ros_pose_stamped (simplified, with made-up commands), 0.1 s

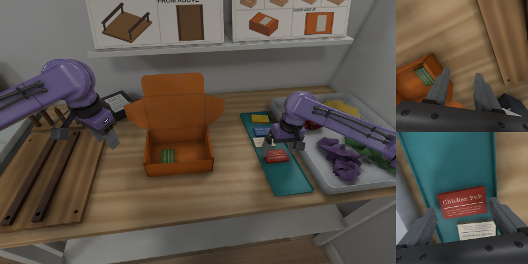R 523 -354 859, 0 0 -100, 0 100 0, 93. L 526 208 991, 9 0 -100, 59 81 5, 43. Base. Head -7 46. Camera 130 -10 1399, 69 -8 -72, -12 -99 0
right_pose: {position: {x: 0.5228, y: -0.3536, z: 0.8589}, orientation: {x: 0.000, y: 1.000, z: -0.001, w: 0.001}}
right_gripper: {position: 0.0931}
left_pose: {position: {x: 0.5258, y: 0.2078, z: 0.9907}, orientation: {x: 0.311, y: 0.949, z: 0.012, w: 0.042}}
left_gripper: {position: 0.0427}
base: {forward: 0.0000, left: 0.0000, turn_left: 0.000}
head: {pan: -0.122, tilt: 0.798}

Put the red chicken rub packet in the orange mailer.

right_pose: {position: {x: 0.5209, y: -0.3534, z: 0.8377}, orientation: {x: -0.001, y: 1.000, z: -0.001, w: 0.002}}
left_pose: {position: {x: 0.5257, y: 0.2080, z: 0.9906}, orientation: {x: 0.311, y: 0.949, z: 0.012, w: 0.042}}
head: {pan: -0.124, tilt: 0.798}
